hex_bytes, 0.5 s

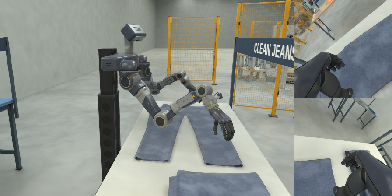R 375 471 1112, 0 100 0, 64 0 -77, 63, tips 15 10 124, 21 87 126, 4 89 125, -12 88 122, -27 89 109. L 374 491 1836, -1 100 0, -99 -1 15, 63, tips 15 -10 124, 21 -87 126, 4 -89 125, -12 -88 122, -27 -89 109. Base. Camera 616, 0 25 97, 100 0 0

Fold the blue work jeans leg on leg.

8D291A9157FF8094DD6C27FA8167FA7FF7D77FA8017DE8068007EC8008027C980A5325428BE8008008005FC8017FB80180082280080081E80080082180080283780A800800800
